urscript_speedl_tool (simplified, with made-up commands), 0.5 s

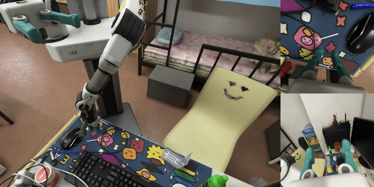R -153 100 265, 89 7 -46, -46 -4 -89, 72. L -215 610 343, -2 100 -8, -94 1 35, 20. Camera 655, 1 72 69, 100 -2 0

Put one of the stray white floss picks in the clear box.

right: speedl(in_tool([0.001, -0.003, 0.000, 0.00, 0.00, 0.00]), a=5)
right: rq_move(0)
left: speedl(in_tool([-0.148, -0.014, -0.041, -0.07, 0.38, 0.27]), a=5)
left: rq_move(183)
